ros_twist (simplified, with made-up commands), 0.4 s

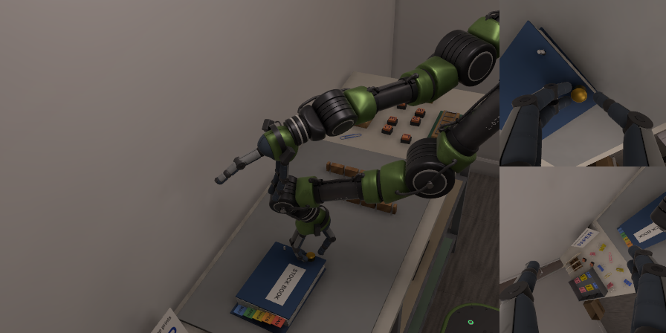R 610 485 429, 47 42 -78, -47 -62 -62, 126, tips 0 -75 145, 12 74 147, -12 74 146. L 551 313 71, 3 3 -100, -75 -65 -4, 31, tips 0 24 145, 12 -24 146, -12 -24 146. Base. Camera 97 1275 1243, 42 -65 -63, -88 -47 -10

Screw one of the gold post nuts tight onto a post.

right_twist: {linear: {x: 0.000, y: 0.000, z: 0.000}, angular: {x: 0.00, y: 0.00, z: 0.00}}
right_gripper: {position: 0.126}
right_thumb: {thumb_x: 0.000, thumb_y: 0.000, thumb_z: 0.000}
right_index: {index_x: 0.000, index_y: 0.000, index_z: 0.000}
right_middle: {middle_x: 0.000, middle_y: 0.000, middle_z: 0.000}
left_twist: {linear: {x: 0.016, y: -0.002, z: -0.001}, angular: {x: 0.01, y: 0.01, z: 2.15}}
left_gripper: {position: 0.031}
left_thumb: {thumb_x: 0.000, thumb_y: 0.000, thumb_z: 0.000}
left_index: {index_x: 0.000, index_y: 0.000, index_z: 0.000}
left_middle: {middle_x: 0.000, middle_y: 0.000, middle_z: 0.000}
cmd_vel: {linear: {x: 0.000, y: 0.000}, angular: {z: 0.000}}
